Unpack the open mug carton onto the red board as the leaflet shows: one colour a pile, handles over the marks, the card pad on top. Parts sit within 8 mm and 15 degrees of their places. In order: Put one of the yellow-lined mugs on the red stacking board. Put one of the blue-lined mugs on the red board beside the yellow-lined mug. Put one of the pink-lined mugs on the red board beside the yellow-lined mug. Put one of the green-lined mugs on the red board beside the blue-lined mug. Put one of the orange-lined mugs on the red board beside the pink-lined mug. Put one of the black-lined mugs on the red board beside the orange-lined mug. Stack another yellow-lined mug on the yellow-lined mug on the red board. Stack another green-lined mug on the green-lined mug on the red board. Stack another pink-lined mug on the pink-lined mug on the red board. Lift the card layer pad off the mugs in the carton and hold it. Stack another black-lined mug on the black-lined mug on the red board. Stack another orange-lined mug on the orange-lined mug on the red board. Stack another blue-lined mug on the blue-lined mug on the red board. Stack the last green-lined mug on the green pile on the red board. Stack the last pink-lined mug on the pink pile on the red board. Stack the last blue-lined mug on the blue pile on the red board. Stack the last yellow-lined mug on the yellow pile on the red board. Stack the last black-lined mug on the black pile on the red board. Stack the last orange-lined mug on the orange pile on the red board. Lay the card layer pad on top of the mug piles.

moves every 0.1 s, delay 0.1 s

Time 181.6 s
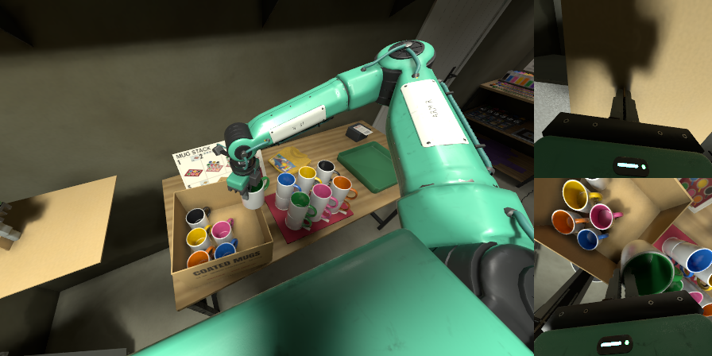C548 R487622335500600500544500590007e574535352 L336615296500600500592500540002e343559204 E478548

R521496510500519500500
R522497510501519500500
R523498510501519500500
R523498510500519500500
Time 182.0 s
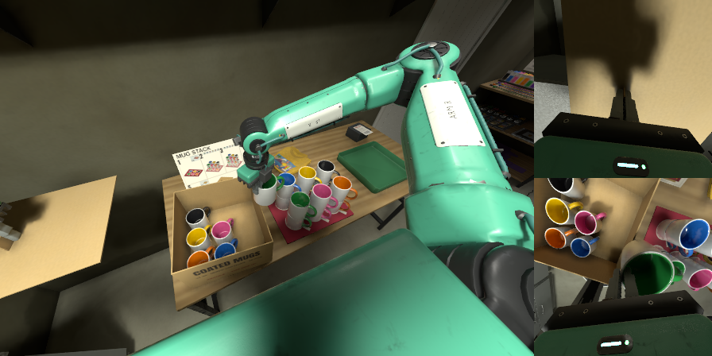C548 R496621340499600500567500574007e584535350 L336615296500600500592500540002e343559203 E478548

R522498510500519500500e518498493
R522498510500519499500
R522498510500519499500
R522499510500519500500
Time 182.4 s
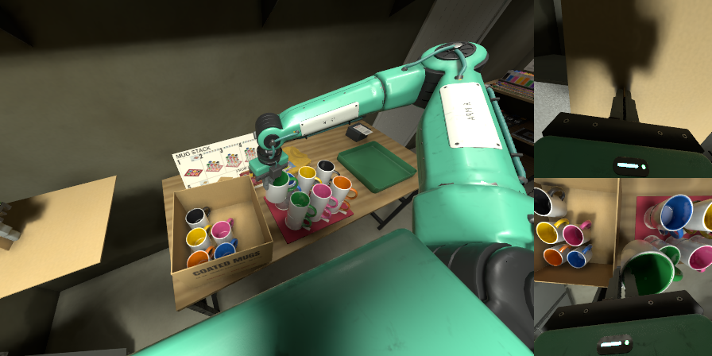C548 R505620344499600500585501552007e593534347 L336615296500600500592500540002e343559203 E478548

R522499510501519500500
R522498510501519500500
R522498509500518500500
R522498509500519499500
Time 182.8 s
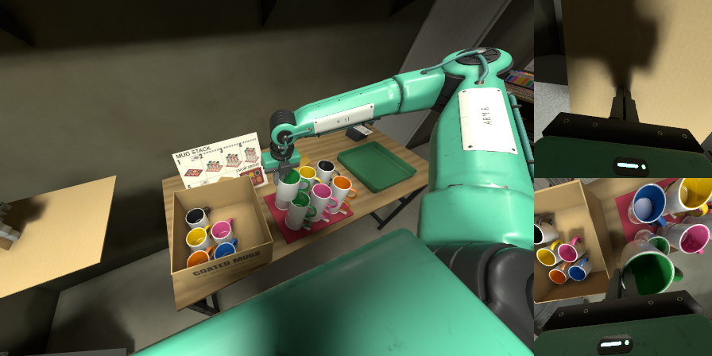C548 R513620349499600500597501526007e602536343 L336615296500600500592500540002e343559203 E478548

R522499510500519499500e515500492
R522499510500519500500e515500491
R521498509500517500500
R518498507500515499500
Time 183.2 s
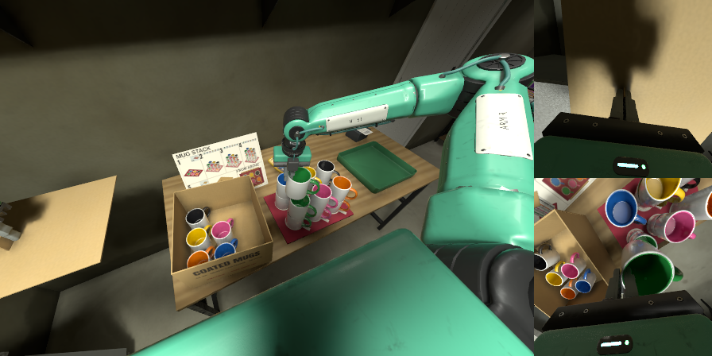C548 R522621353499600500600501498007e610537339 L336615296500600500592500540002e343559204 E478548

R511498504500509499500
hold
hold
hold
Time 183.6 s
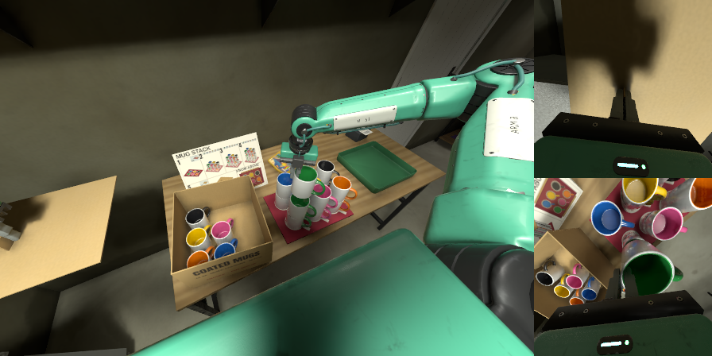C548 R527621355500600500599500484007e614538336 L336615296500600500592500540002e342559204 E478548

hold
R502506498
R503515497
R502521497
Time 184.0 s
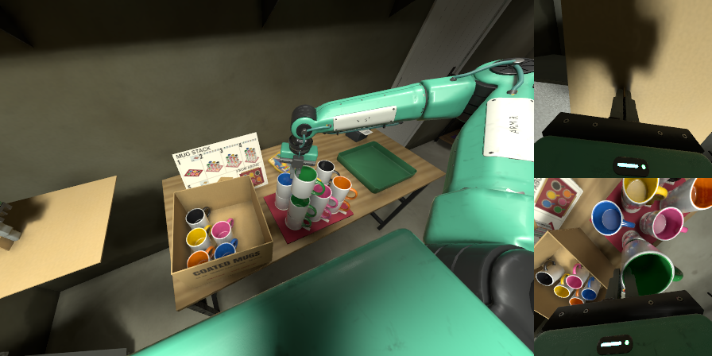C548 R527622355500600500599500484007e614539337 L336615296500600500592500540002e343559204 E478548

R502522498
R501518498
R502512498
R501507499
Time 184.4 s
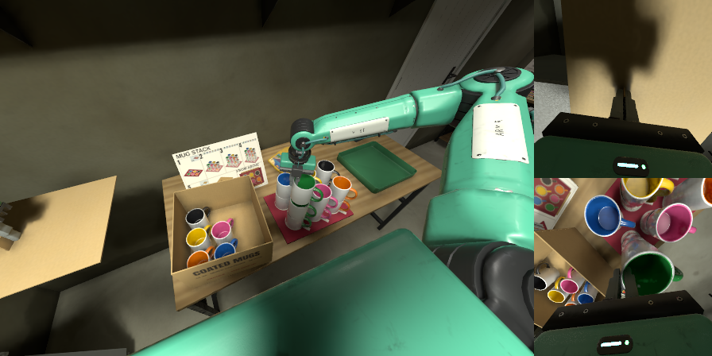C548 R527631354500600500599500484007e613543338 L336615296500600500592500540002e343559203 E478548

R501507499501500500510
Re494498503
hold
R501499499
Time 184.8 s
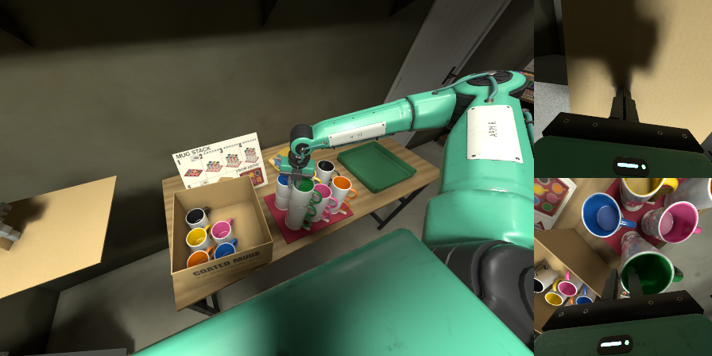C548 R527634354500600501599500484017e612543339 L336615296500600500592500540002e343559204 E478548

hold
hold
hold
R501489499499500500500
R501478499
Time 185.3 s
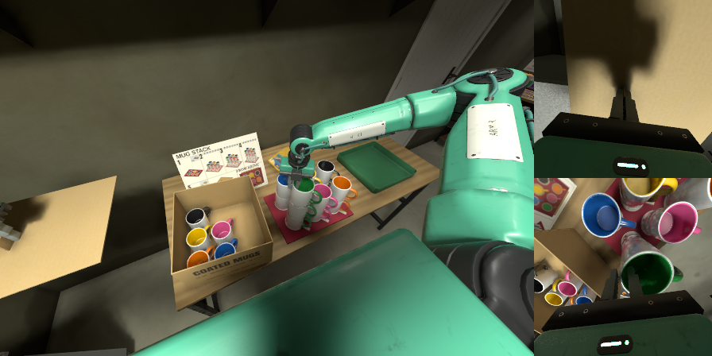C548 R527634354500600501599500484017e612543339 L336615296500600500592500540002e343559204 E478548

R498472498499497500500
R494473497500494500500
R483481496500488500500
R473492495500483500500
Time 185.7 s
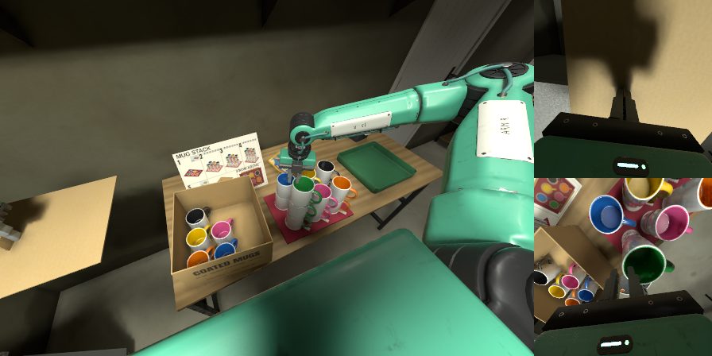C548 R526624354500600500599500488017e613540338 L336615296500600500592500540002e342559204 E478548

R468502494500481499500e466493518
R467507493500481500500
R468509493500481500500
R469510493500481500500
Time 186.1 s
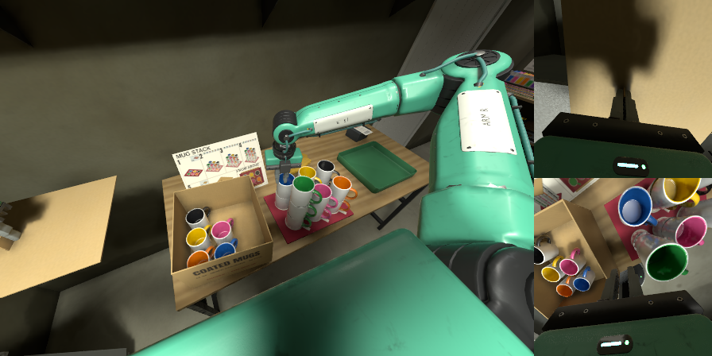C548 R513624352501600500599499515017e600537344 L336615296500600500592500540002e343559204 E478548

R470510493500481500500
R470510494500481501500
R469510494500481501500e465504511
R469510493500480501500
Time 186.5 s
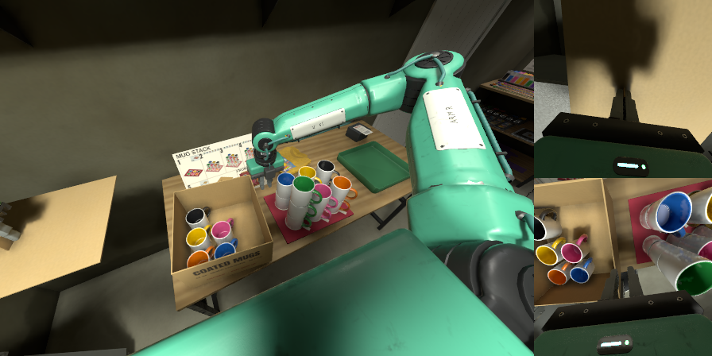C548 R500628350501600500591499542017e586539350 L336615296500600500592500540002e343559204 E478548

R469510493501480500500
R469511493500481500500
R469510494500481501500
R470510494500481501500
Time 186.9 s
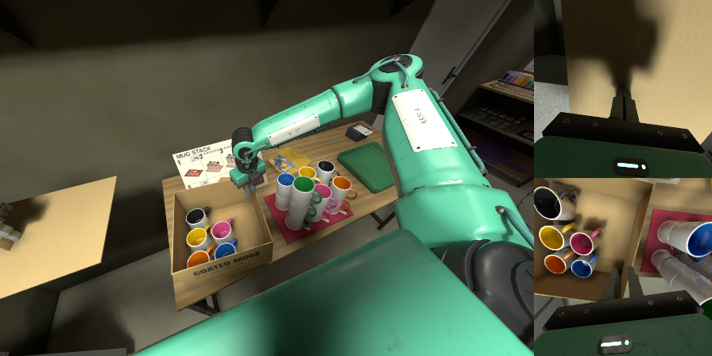C548 R486633347501600500575499566017e571542354 L336615296500600500592500540002e343559204 E478548

R470510494501481501500
R470510494500481500500
R470510494500481500500e465508500
R470510494500481501500
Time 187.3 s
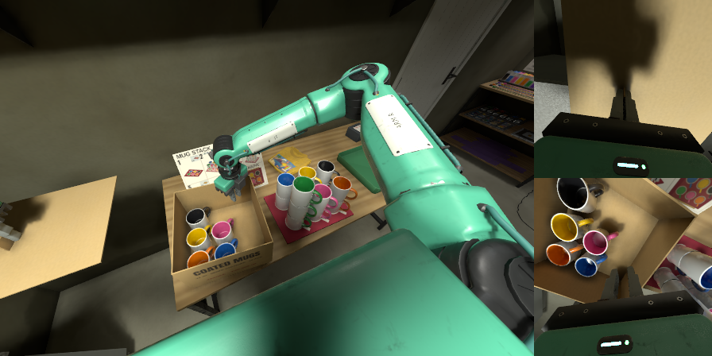C548 R472638345501600500553500585017e557546355 L336615296500600500592500540002e343559204 E478548

R470512494501481501500
R473516494501481501500
R477521495500481500500
R481525496500480500500
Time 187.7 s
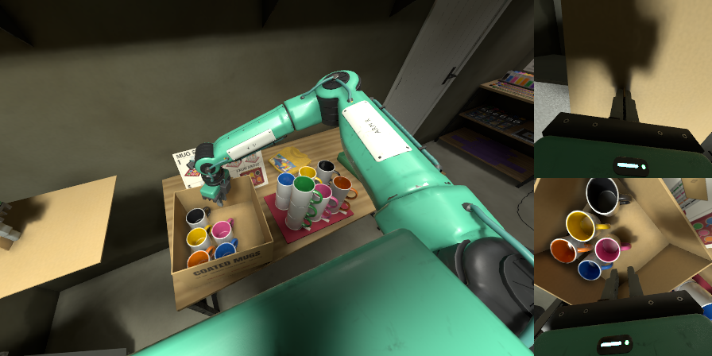C548 R460644343501600500528500596017e544550354 L336615296500600500592500540002e343559204 E478548

R487529497500480501500
R493531498500481501500
R498532499501481501500
R500532499501482500500
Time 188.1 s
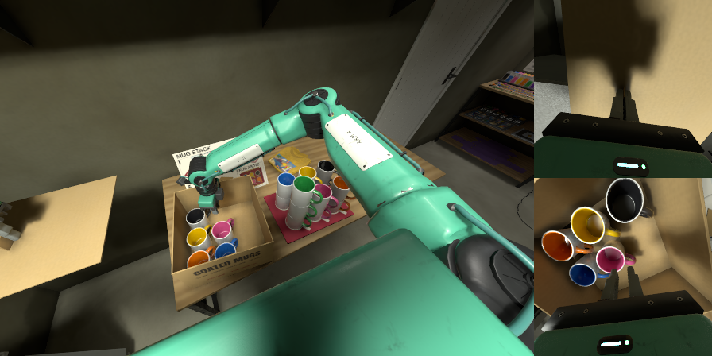C548 R453656342501600500499500600017e536559353 L336615296500600500592500540002e343559204 E478548

R501528499500484500500
R501522500500487500500
R501512500
R501503499500498501500
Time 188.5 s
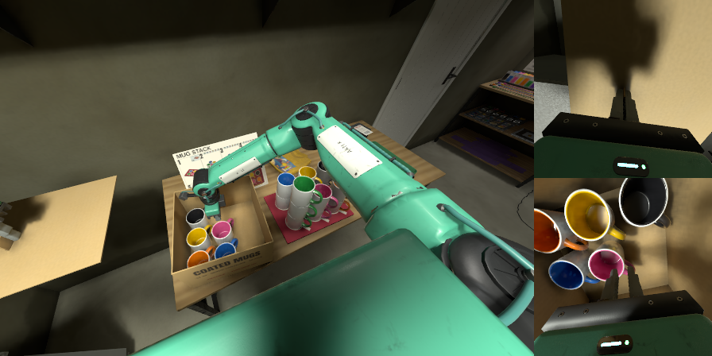C548 R453668342501600500475500597017e533567352 L336615296500600500592500540002e343559204 E478548

hold
hold
hold
hold
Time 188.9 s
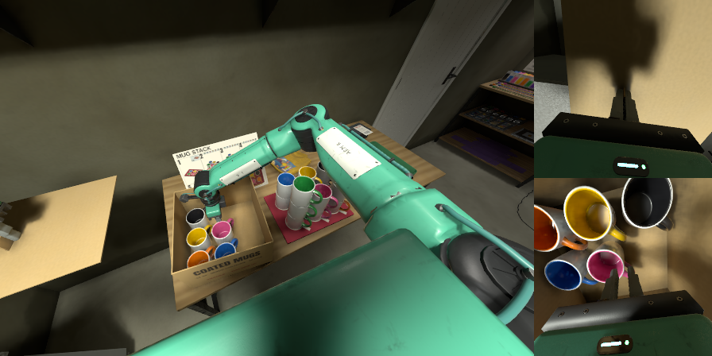C548 R452669342500600500473500596017e533568352 L336615296500600500592500540002e343559204 E478548

R502510499
R502521499e491513496
R501527499
R501527500
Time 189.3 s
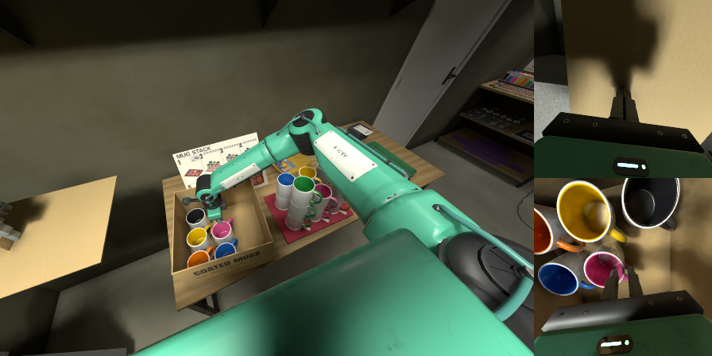C548 R453676341500600500473500596017e532571351 L336615296500600500592500540002e343559204 E478548

R502523499
R501515499
R501507499
R502502499
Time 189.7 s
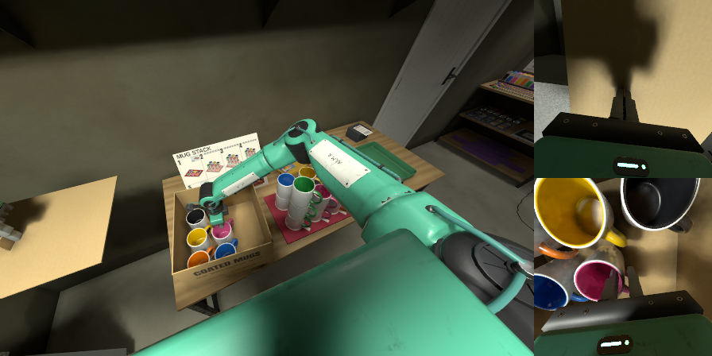C548 R453684341500600500473500596017e530577350 L336616296500600500592500540002e343559204 E478548

hold
R501499500501500500483
hold
hold
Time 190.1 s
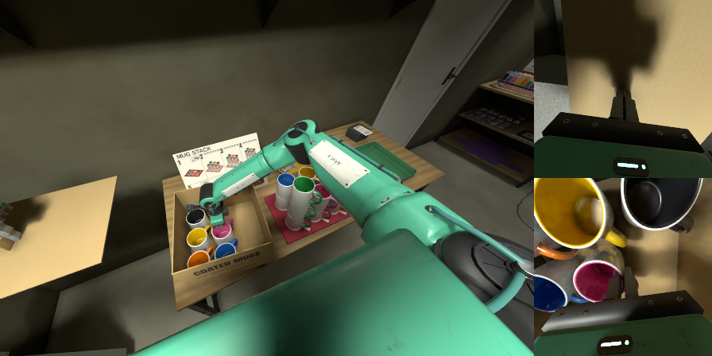C548 R453685341500600500473500596006e530578350 L336615296500600500592500540002e343559204 E478548

hold
hold
hold
hold
R501490500
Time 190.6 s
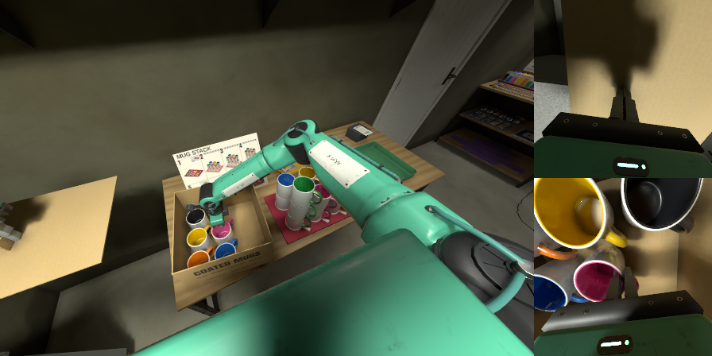C548 R453685341501600500473500596006e530578349 L336616296500600500592500540002e343559204 E478548

R501480500501500501500
R501466499500500501500
R502456498
R501448499
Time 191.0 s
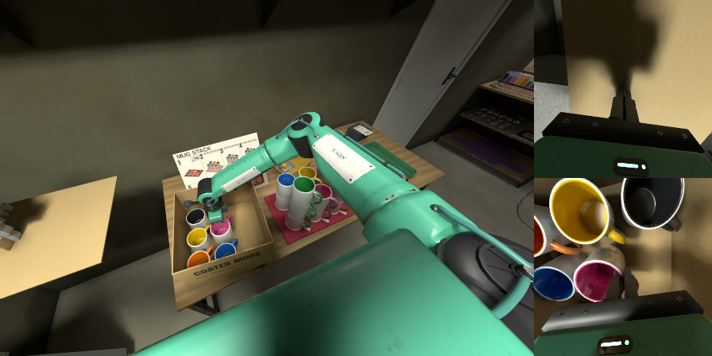C548 R453675341500600501473499596006e531573351 L336616296500600500592500540002e343559203 E478548

R502445499
R501443499e507466503 Le499500504
R501443499e506465501
R501443499 Le500502503
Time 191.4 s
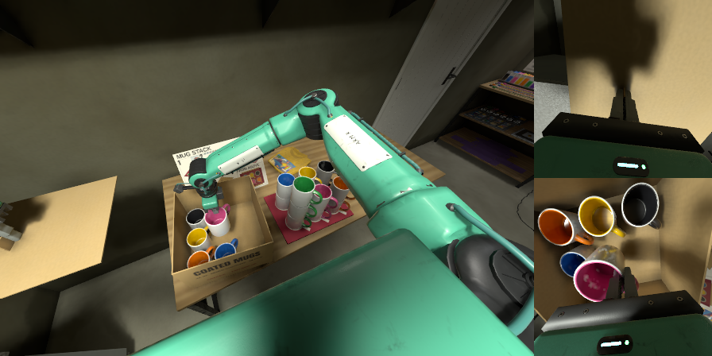C548 R452652341500600501473499596006e536559353 L336615296500600500592500540002e343559203 E478548

R503444500
R506447501500505500500
R513456501500510500500
R525461504500515500500
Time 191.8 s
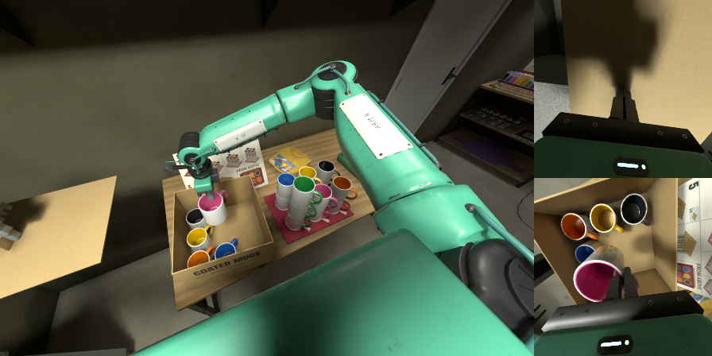C548 R454630342500600501478499598006e540544353 L336615296500600500592500540002e343559204 E478548

R536466506499518500500
R543471508499519500500
R547475509499519500500
R548478509500519500500
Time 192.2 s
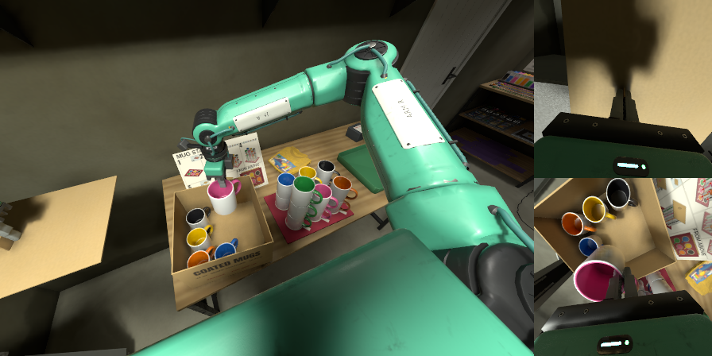C548 R469617345500600501504499600006e555535353 L336615296500600500592500540002e343559203 E478548

R548480509500519500500e546488493
R549483509500520500500e546491491
R550484509499520500500e547492488
R551487509499519500500
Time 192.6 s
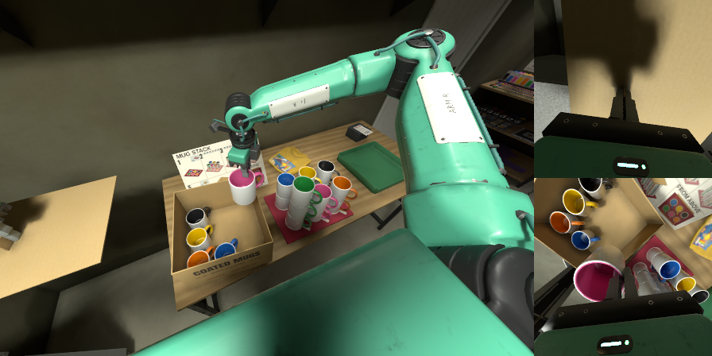C548 R488609349500600501532499595006e576530350 L336615296500600500592500540002e343559203 E478548

R551488510500519500500
R552491510500519499500
R552493510499519499500
R551496509499519500500e545507479
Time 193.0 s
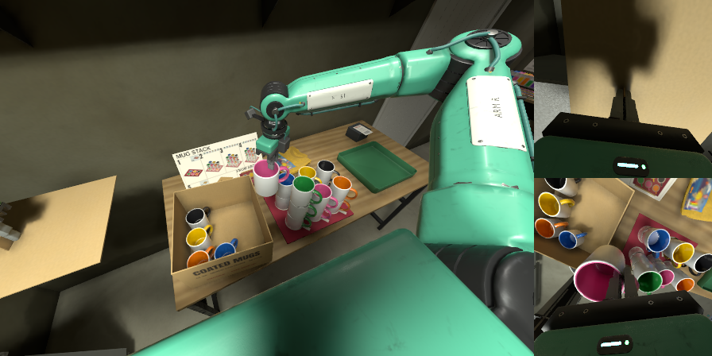C548 R509605353500600501557499582006e597529343 L336615296500600500592500540002e343559203 E478548

R551497510500520500500e544508477
R552498510500520500500e542511475
R552498510500519500500e540514474
R551499509500519500500e538516473
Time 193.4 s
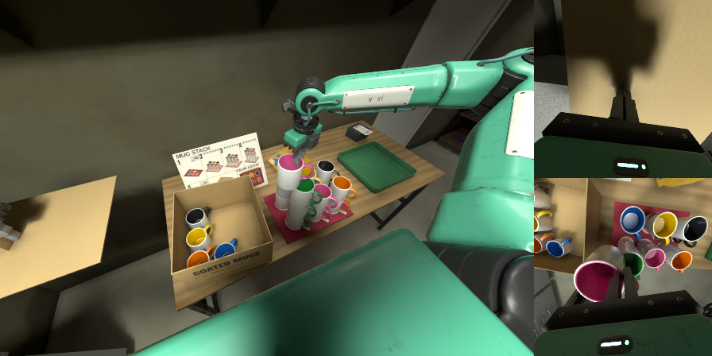C548 R531604357500600500578499563006e617533333 L336615296500600500592500540002e343559204 E478548

R552499509500520500500e536517471
R552499509500519500500
R551498510500519500500
R548498509500518500500
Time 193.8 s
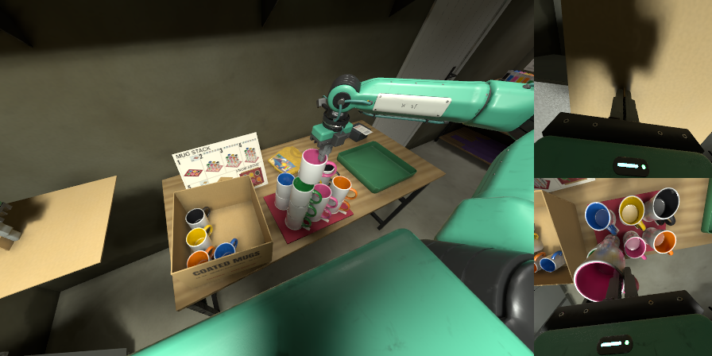C548 R552604361500600501592499539006e633541320 L336615296500600500592500540002e342559204 E478548

R545499508500517500500
R536499507500514500500
R525498505500510500500
R512497502
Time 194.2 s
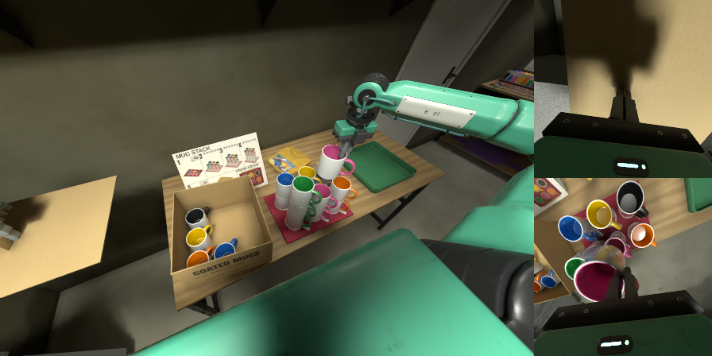C548 R568605365500600500599500516006e642550309 L336615297500600500592500540002e342559204 E478548

R504498500500501500500
R500498499
hold
hold
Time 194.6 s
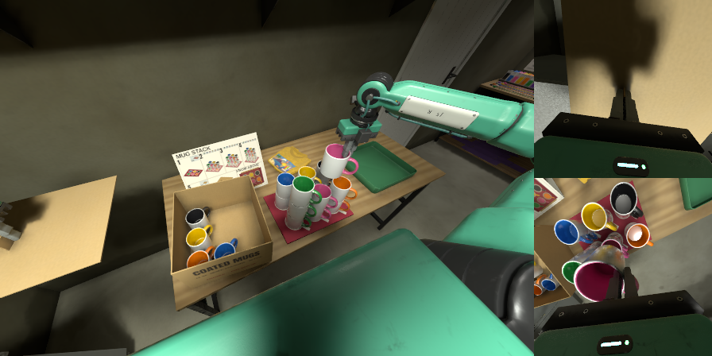C548 R570605365501600500599499514006e643551308 L336615297500600500592500540002e342559204 E478548

hold
R499508498500500501500
R498520498
R498534497500501501500
R497541497
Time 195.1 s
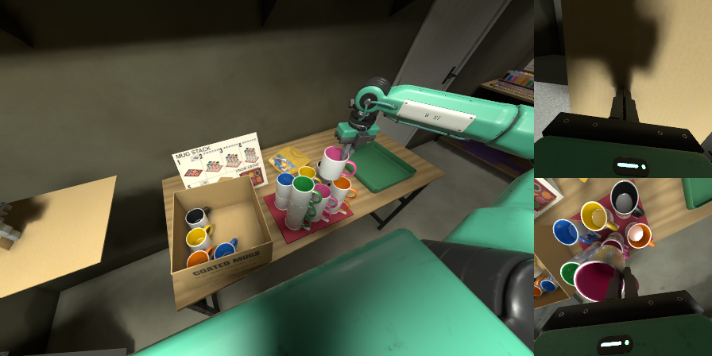C548 R570609365501600500599499514006e643552308 L336615297500600500592500540002e342559204 E478548

R498543497500501501500
R500538498500501501500
R501529499
R500520499
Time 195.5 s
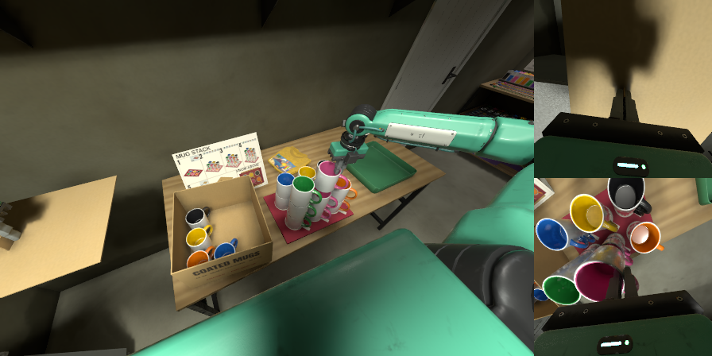C548 R569627365500600500599500512006e642554309 L336615297500600500592500540002e342559204 E478548

R500512499
R500509498500500500511
hold
hold
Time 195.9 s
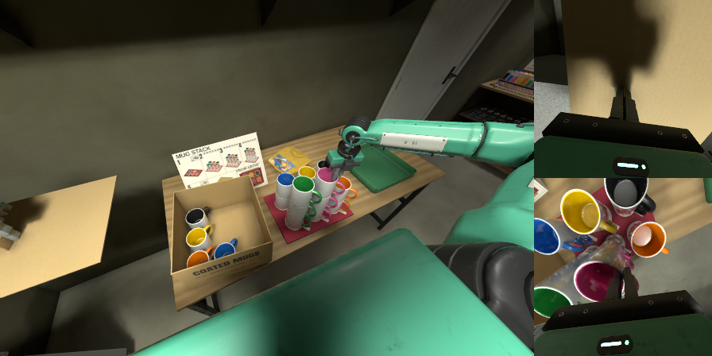C548 R569634365500600500599500512010e642554311 L336615297500600500592500540002e342559204 E478548

R501499499
hold
hold
R500500499
hold
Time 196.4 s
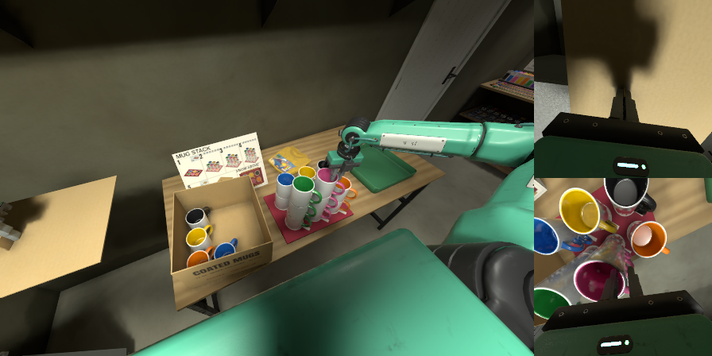C548 R569634365500600500599500512017e642554311 L336615297500600500592500540002e342559204 E478548

hold
R501488499
R500476498
R497469497500498500500
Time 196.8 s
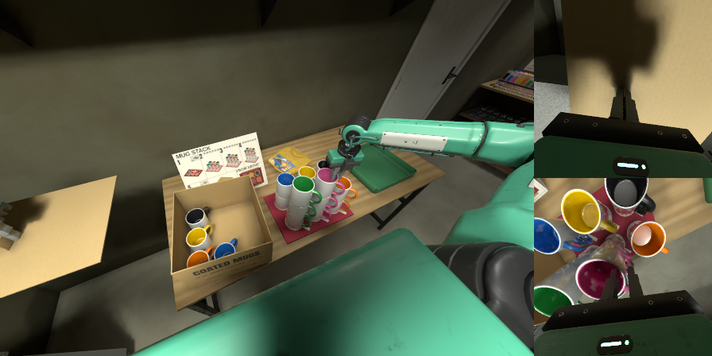C548 R569631365500600500599500512017e642554311 L336615297500600500592500540002e342559204 E478548

R490469495500495500500
R475475490500490500500
R461484485500485500500
R452492482500482500500
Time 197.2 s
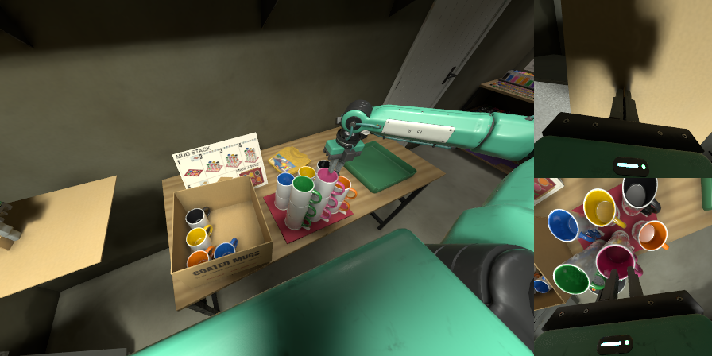C548 R561620362500600500597500523017e641553312 L335615297500600500592500540002e342559204 E478548

R448496481500482500500
R447499479500481500500
R447499478500481500500e460484537
R448499478500481500500
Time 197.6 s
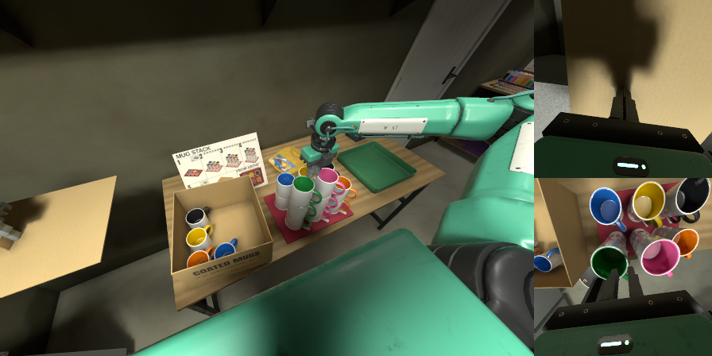C548 R540619354500600500587500549017e629547325 L336615297500600500592500540002e343559204 E478548

R448499478500481500500
R448501478500482501500
R449502478500482501500e449492529
R450505477499481501500e446494527
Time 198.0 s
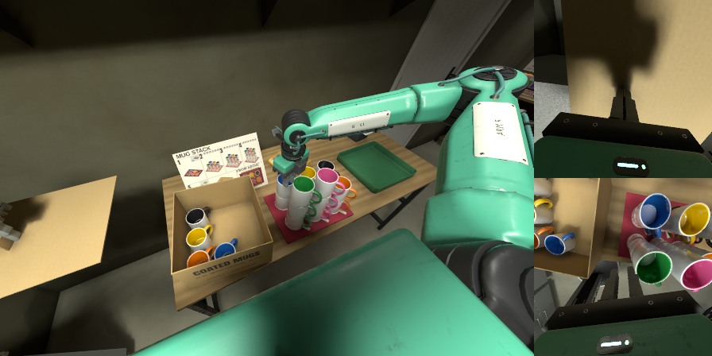C548 R518619345500600501571499570017e610542340 L336615297500600500592500540002e343559204 E478548

R450508476500481501500e443497524
R451512476500481501500
R452515476500482500500
R454519477500482500500
